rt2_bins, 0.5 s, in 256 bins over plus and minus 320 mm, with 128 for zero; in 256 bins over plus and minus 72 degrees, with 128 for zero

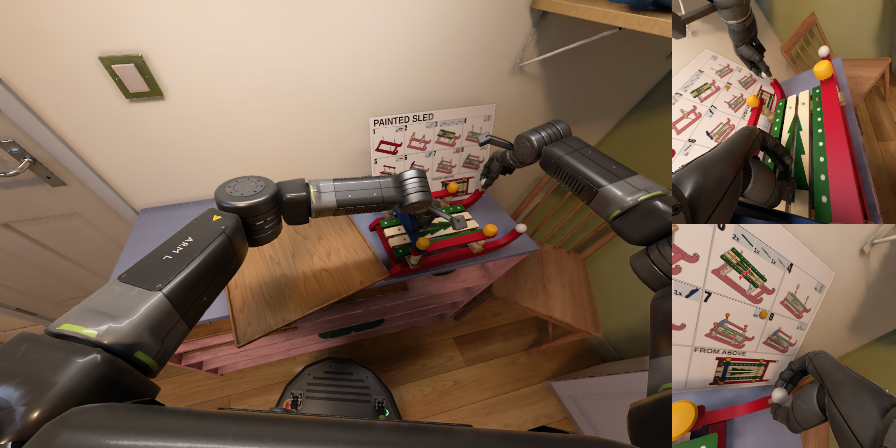R 651 -432 123, 0 0 -100, 94 -34 0, 18, tips 15 29 124, 24 62 126, 6 62 125, -10 43 56, -22 42 51. L 494 -213 79, 0 0 -100, -74 68 0, 16, tips 15 -32 124, 23 -62 125, 7 -62 125, -10 -40 66, -21 -39 60. Base. Head 3 49. Camera 90 1 580, 63 4 -78, 5 -100 0

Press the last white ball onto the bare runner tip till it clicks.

0 128 128 128 128 128 128 248 128 128 128 128 128 128 128 128 128 128 128 128 128 128 128 128 129 126 128 128 128 212 128 128 128 128 128 128 128 128 128 128 128 128 128 128 128 128 128 128 128 128
